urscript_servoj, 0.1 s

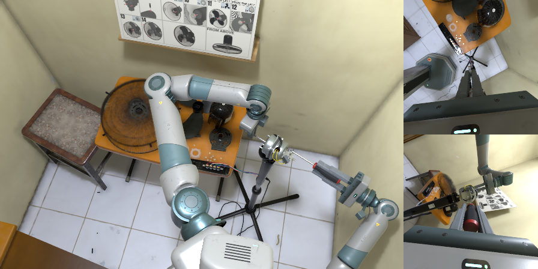R joints 38 -8 -17 77 -84 92 -128, 563 173 995, -38 93 1, 41 16 90, 29. L joints 81 77 -70 127 -85 100 -18, 440 419 988, 0 0 -100, 92 38 0, 7. Torso joints 679. Base. Camera -14 -29 2259, 21 39 -90, 85 -52 -3
servoj([0.6679, -0.1334, -0.2921, 1.3398, -1.4609, 1.6041, -2.2408]) # right
rq_move(197) # right
servoj([1.4166, 1.3403, -1.2229, 2.2103, -1.4844, 1.7472, -0.3070]) # left
rq_move(241) # left
set_torso([0.679])
set_base([0.000, 0.000, 0.0000])

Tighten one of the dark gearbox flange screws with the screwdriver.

servoj([0.6664, -0.1415, -0.2805, 1.3301, -1.4698, 1.6183, -2.8582]) # right
rq_move(217) # right
servoj([1.4159, 1.3401, -1.2236, 2.2106, -1.4858, 1.7476, -0.3060]) # left
rq_move(255) # left
